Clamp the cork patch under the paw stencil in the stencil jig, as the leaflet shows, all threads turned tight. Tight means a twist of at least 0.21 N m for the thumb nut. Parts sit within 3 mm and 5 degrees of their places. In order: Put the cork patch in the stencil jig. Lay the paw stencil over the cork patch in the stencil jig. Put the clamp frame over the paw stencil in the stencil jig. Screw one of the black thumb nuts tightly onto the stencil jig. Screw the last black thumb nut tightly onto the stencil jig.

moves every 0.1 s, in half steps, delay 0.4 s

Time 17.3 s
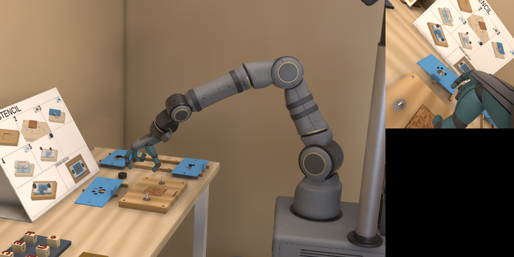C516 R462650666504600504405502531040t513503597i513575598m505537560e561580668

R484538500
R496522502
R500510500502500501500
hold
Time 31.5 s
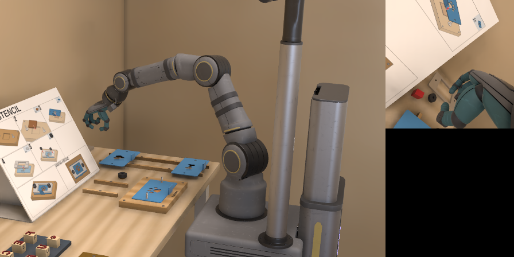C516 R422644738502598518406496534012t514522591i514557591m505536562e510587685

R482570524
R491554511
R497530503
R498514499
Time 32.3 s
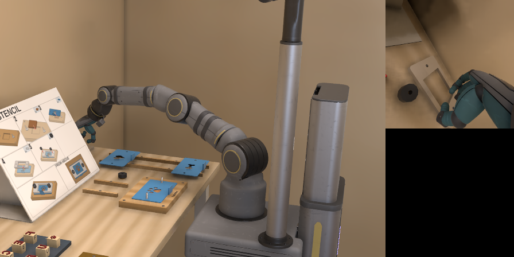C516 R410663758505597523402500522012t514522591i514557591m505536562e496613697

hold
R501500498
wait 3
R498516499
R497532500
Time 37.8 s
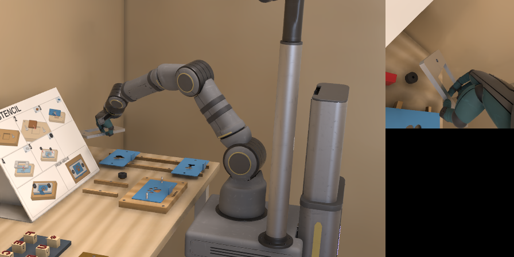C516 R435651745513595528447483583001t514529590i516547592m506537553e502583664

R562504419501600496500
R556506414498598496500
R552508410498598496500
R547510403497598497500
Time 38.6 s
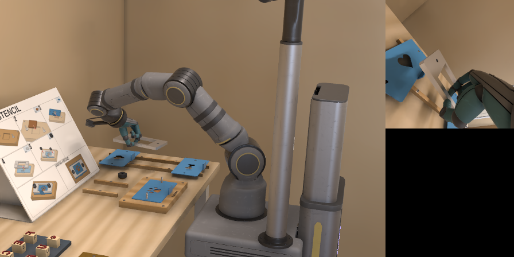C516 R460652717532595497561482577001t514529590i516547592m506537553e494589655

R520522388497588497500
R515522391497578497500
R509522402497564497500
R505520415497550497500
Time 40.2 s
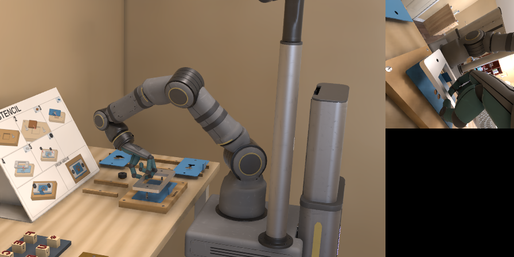C516 R468661670508594467593481469001t514529590i516547592m506537553e496587650

R500512503
hold
R500500500
hold
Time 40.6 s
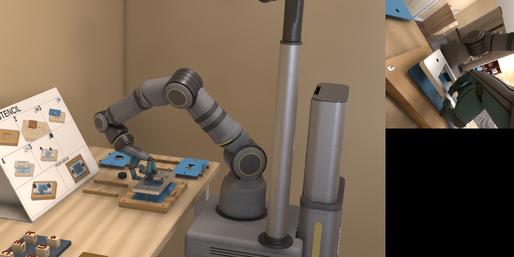C516 R469664670508594466593481468001t514529590i516547592m506537553e495588650

hold
R502504501
R502512501
R502516501500502500500
R499516502t504515493i503485488
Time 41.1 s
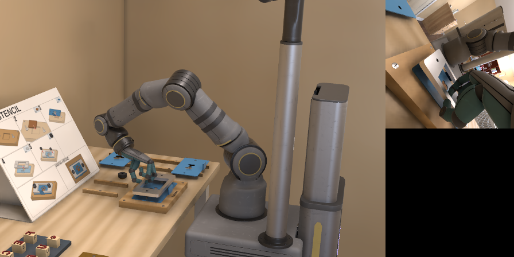C516 R469665670508594466593480468001t514529590i516547592m506537553e495588650

R502510501
hold
R502500501500500503500
hold
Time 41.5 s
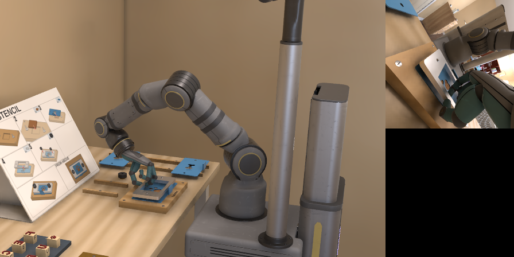C516 R469667670508594466592480467001t514529590i516547592m506537553e494589651

R499500502500500500500
hold
hold
hold
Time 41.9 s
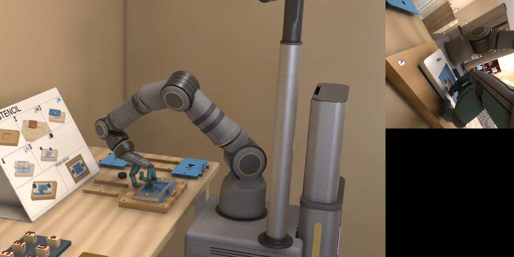C516 R469668670507594466593482467001t514529591i516547592m506537553e494589651

Rt503511495i502489492
Rt501503499i501496498
Rt500499500i500501500
Rt500498500
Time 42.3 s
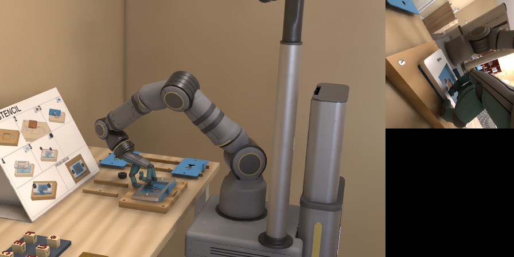C516 R469668670507594466593481467001t514529591i516547592m506537553e493589651

Rt500497500i499502500
Rt500496500i499502499
Rt500492502i499508499m500500502
Rt500491501i499508499m500500505
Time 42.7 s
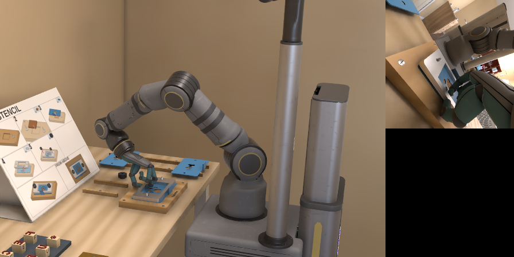C516 R469668670507594466593481467002t514528590i516548592m506537553e493589651

Rt500495500i499506500
Rt501500499m500500505
R500498500499496502500m500500504
R502488501499484507500m500499504
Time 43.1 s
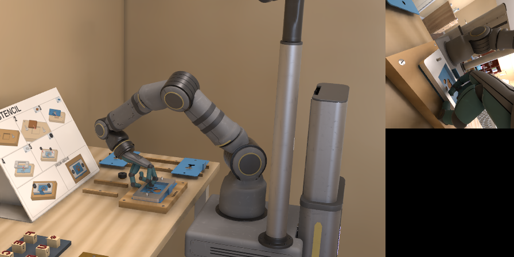C516 R469668670507594466593481467012t514522591i515555591m506537555e493589651

R502474501497466513500t500501500
R502458501496444520500
R500446500495430524500
R500442500495424527500
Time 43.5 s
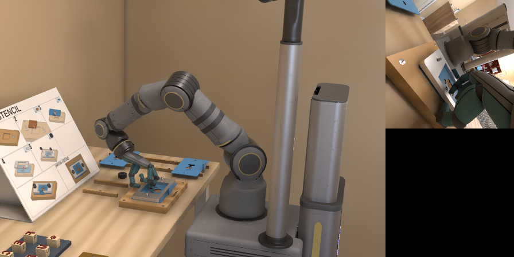C516 R469668670507594466594482470013t515521590i514557592m506537561e494589650

R500444500493426526500
R500452500494436522500
R499462502496448517500
R499472502497462513500
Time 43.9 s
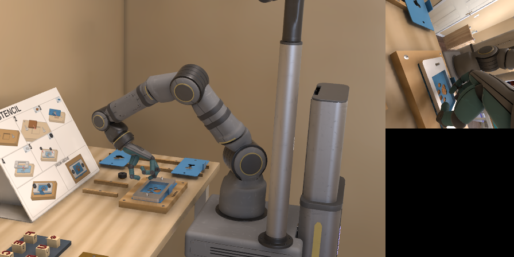C516 R469659670507594466599496509012t515522590i514557592m506536562e503582648

R499480502498474509500
R499490502498486506500
hold
R502500501500500500500
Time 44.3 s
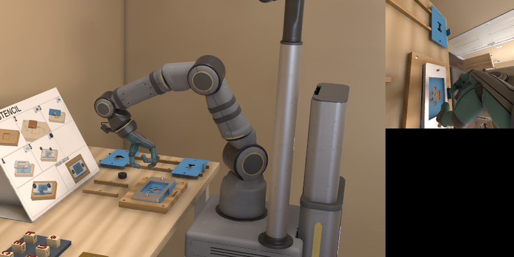C516 R469652670507594466590509543012t515522590i514557592m506536562e512576649

hold
hold
hold
Rt500497505i500504506m499500505
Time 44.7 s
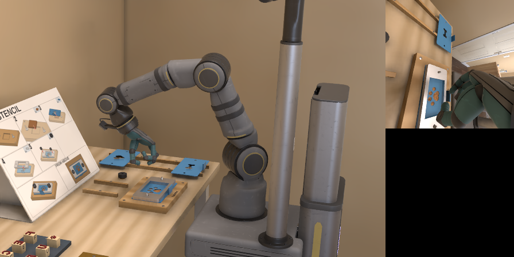C516 R469650670507594466586511549012t515522590i514557592m506536562e514576649

Rt500488512i501515513m499504520
Rt501476514i502525513m499524537
Rt499474509i505525507m500544538
Rt499479502i505514501m500548523
Rt498489499i504508499m502530507
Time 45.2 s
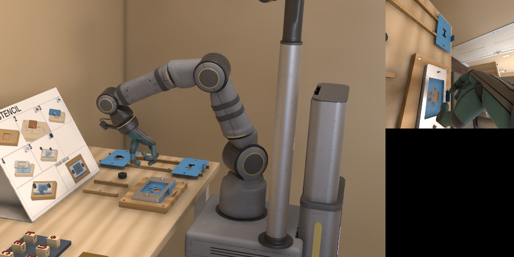C516 R469650670507594466587511549018t515518595i514562598m505536569e514576649

Rt499495498m501517499
Rm501507499
hold
hold
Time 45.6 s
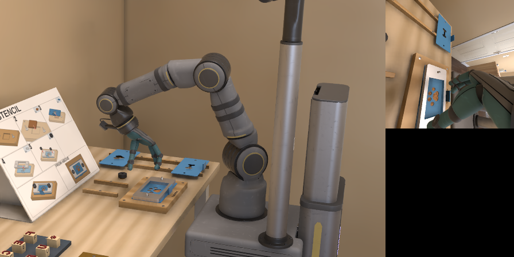C516 R469650670507594466587511549077t514493604i519586605m504579606e514576649

R487498518500486506500t500509501i500497500m500496500
R474498536502472513500t500515501i500491500m500490500
R455500561504450520500t500517501i500489500m500487500
R439500580506432524500t499515500m500488500
R426500597508414528500t499507500i500492499m500488500
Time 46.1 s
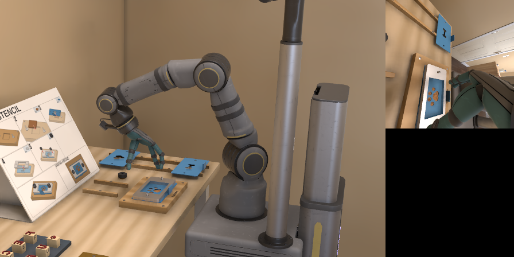C516 R469650670507594466587511549081t513490603i520587605m505589605e514576649

R418498607508404531500t500505500i500489500m500488500
R415498614511400530500t500501500i500499500m500499500
R413498615510398528500t501510500i500498500m500498500
R413498615512398526500t500501500i500498500m500498500
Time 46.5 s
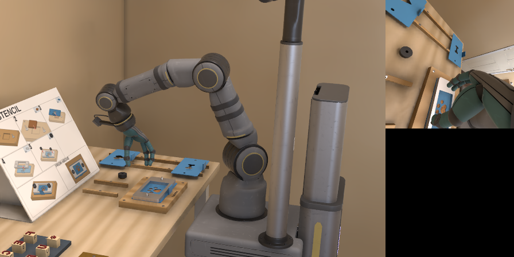C516 R460650681507595470564519574055t513508604i520575605m505576605e513576650

R413498615512396523500t500504500i500497500
R413498615512396523500t501513498i500491499m500491498
R413498615511396520500t500499500i501500500m500499500
R416500615514398517500t500507499i500495499m500496499
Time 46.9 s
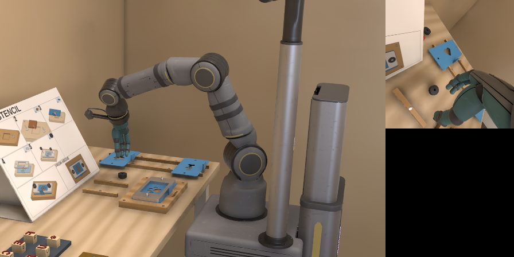C516 R447650699506597478513521597046t513512604i520571605m505570605e512576653

R420500611514402515500t499493501i500501500m500502501
R426498600512412513500
R435502587509424511500
R452520564506444508500
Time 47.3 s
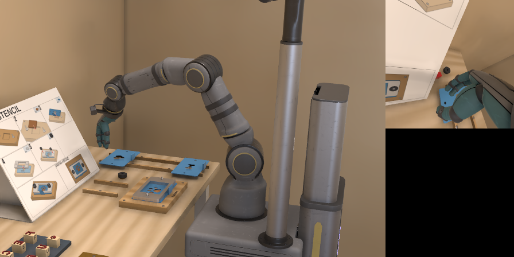C516 R431650720504599487449513585030t513521604i520564605m505563604e508579662

R470540543506462505500
R484546521503480503500
R493540508
R499524502
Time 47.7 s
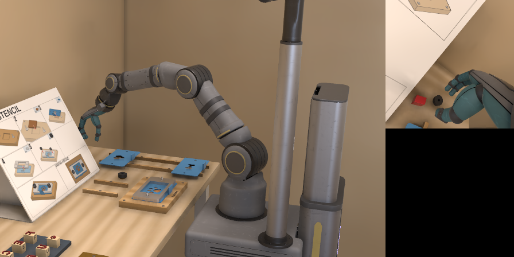C516 R417651740502600498409503540038t512515604i520565605m505565605e501594686

hold
hold
hold
R500516497500494500500
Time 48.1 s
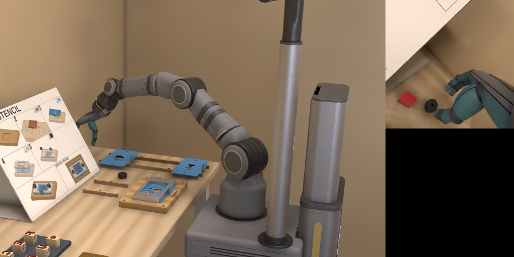C516 R414658744501600500404501529038t512514604i520565605m505565605e499600690

R500534497500490500500
R500544497500490500500
R500542500
R500534500
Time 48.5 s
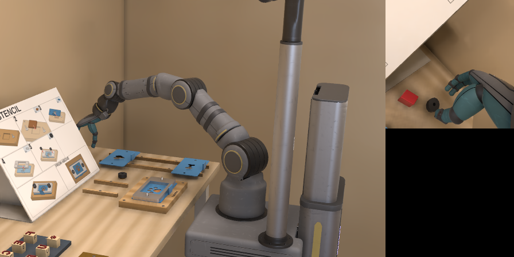C516 R414660744501600500404501528038t512514604i520565605m505565605e499600691

R500530500499498502500
R500518500
hold
hold
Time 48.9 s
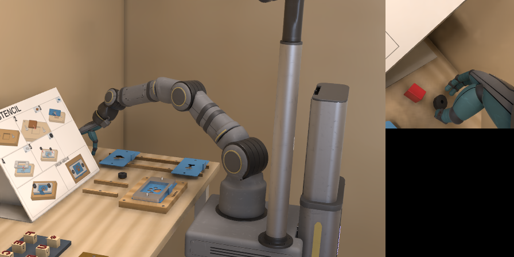C516 R414667744501600500403501524038t512514604i520565605m505565605e499602692

hold
Rt500506500i500496500m500495500
hold
Ri500496500m500495500
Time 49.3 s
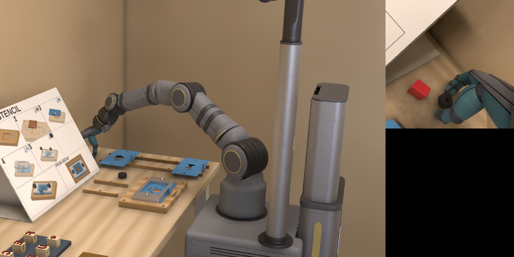C516 R414670744500600499403500523038t512514604i520565605m505565605e499603693

Rt500505500i500496500m500495500
Rt500504500i500496500m500495500
Rt500504500m500495500
Rt500499500i500496501m500500499
Rm500501500
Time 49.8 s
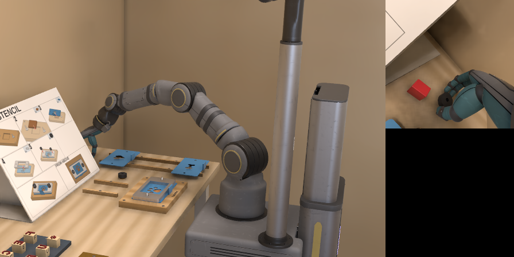C516 R414670744500600499403500523027t512520605i520560605m505559605e499603693

Ri500498500
Rt501513497i500497498m500494498
Rt502522494i499493497m500490497
Rt502515496i499495498m500493498
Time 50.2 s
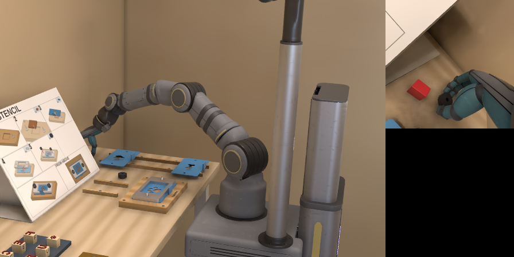C516 R414670744500600499403500523025t512520605i520557606m505558605e499603693

R500494500t501515495i499493498m499492497
R500484500t502517495i499492498m499490497
R500466500t502519494i499491498m499489496
R500446500
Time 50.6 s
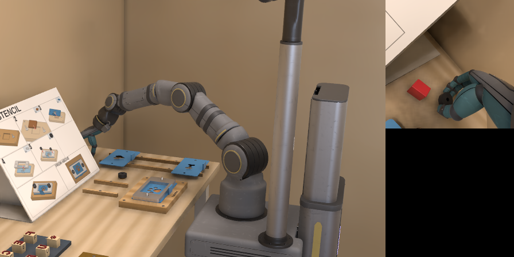C516 R414670744500600499403500523021t513523604i520556605m506557605e499603693

R500430500
R500424500
R500432500
R500446500
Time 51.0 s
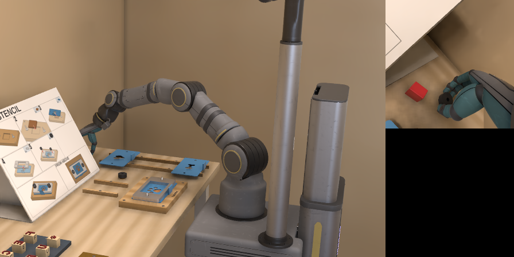C516 R414665744500600499403500523021t513523604i520556605m505557605e499602692

R500466500
hold
hold
hold
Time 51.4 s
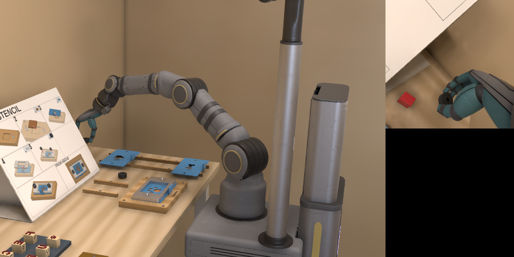C516 R414653744500600499403500523020t513523604i520556605m505556605e500600691

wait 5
B496500500
B486501500
Rt501519494 B470502500
R506496500 B456504500
B445505500
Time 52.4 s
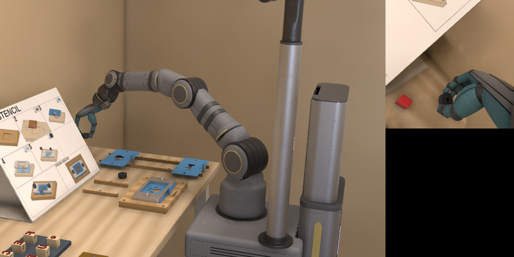C516 R414650744500600499403500523020t513523604i520556605m505556605e500599691

B441505500
B441504499
B447504499
B456504500
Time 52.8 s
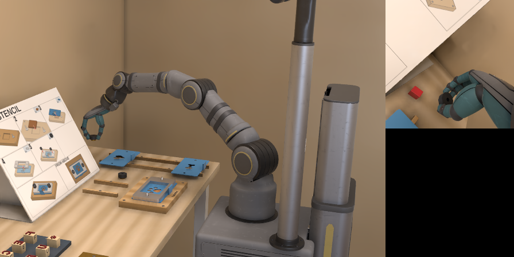C516 R427651740500600499403500523020t513523604i520556605m505556605e516599685

B470503500
B486501500
hold
hold
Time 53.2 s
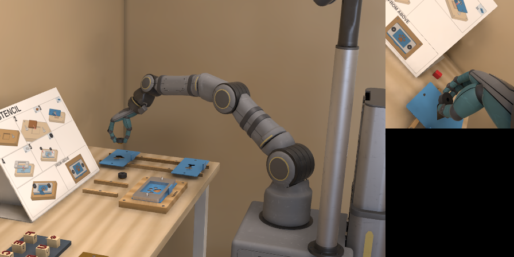C516 R449650732500600499403500523020t513523604i520556605m505556605e536600678

hold
hold
hold
hold
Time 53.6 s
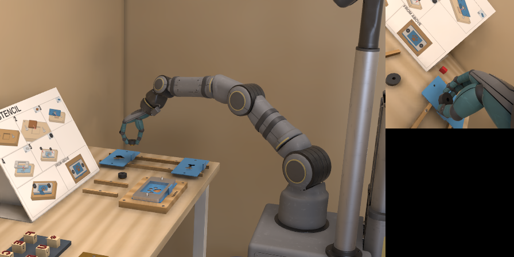C516 R454651730500600499403500523020t513523604i520556605m505556605e540600676

R504498483500484500500
R509498463500466500500
R517498435500440500500
R521500415500422500500
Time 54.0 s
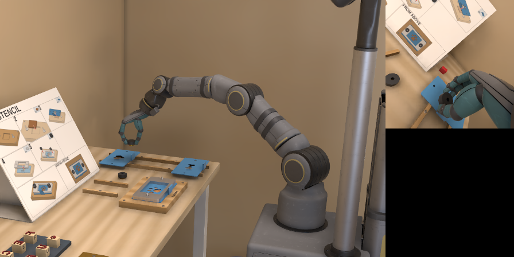C516 R454651730500600499403500523020t513523604i520556605m505556605e540600676

R524500396500404500500t501520494i498490497m500489496
R527498386498396499500t501522492i498489496m500488495
R528498382498392499500t501525491i498488496m500486495
R528500382498392499500t502526490i498487496m500486494
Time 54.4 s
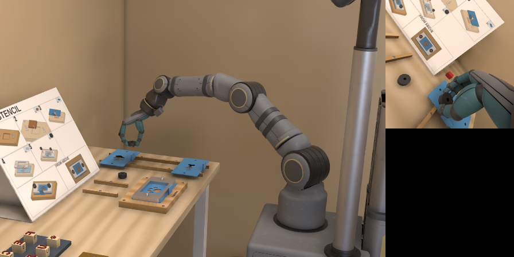C516 R455651724500600500400501505020t513523604i520556605m505556605e542598677

R528500382497390500500
R528500382498390499500i499488496
R528498382498390499500
R530500383498392499500
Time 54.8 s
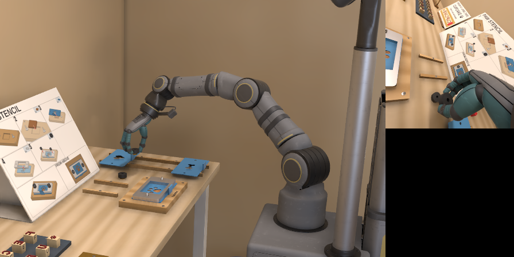C516 R460650702501600501421501439020t511523604i519555605m505556605e544596677

R531500381498392499500
R530500383500390497500t505527490
R526504390500390497500
R523508406500392497500
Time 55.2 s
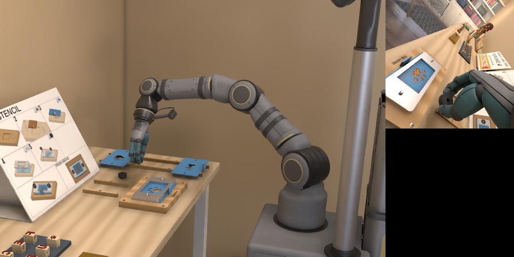C516 R465650680500600501478501403020t511523604i520554605m506556605e538599674

R517518435498396499500t504524491i498490497m499487495
R510526461500402500500t503519494i498493498m499490496
R503530484500414500500t504520493i498492497m499489495
R502526494500428500500t503519494i498492498m499490496e476514458
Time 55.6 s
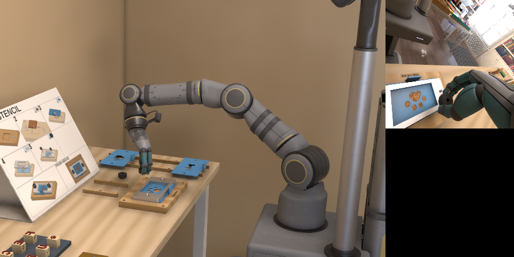C516 R470651660500600501545501411020t512523604i520554605m506556605e531601666

R500520500500446500500e484504457
R502514501500462500500e490496462
R502506501500480500500
hold
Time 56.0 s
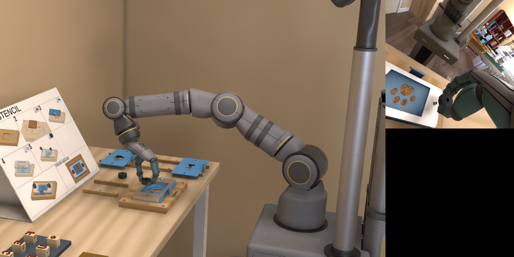C516 R471656652500600501587501452020t513523604i520555605m506556605e525606658

hold
hold
R500504503
R503510503
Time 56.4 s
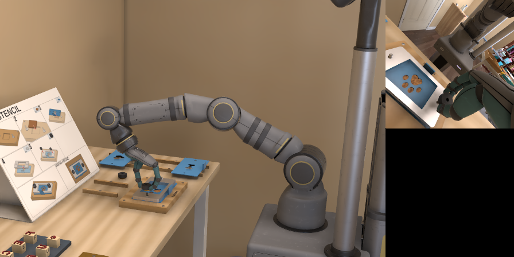C516 R472658652500600501596500472021t513523604i519556605m506556605e523605654

R503514503
R503514503
R500512503
R500510503
R500506500
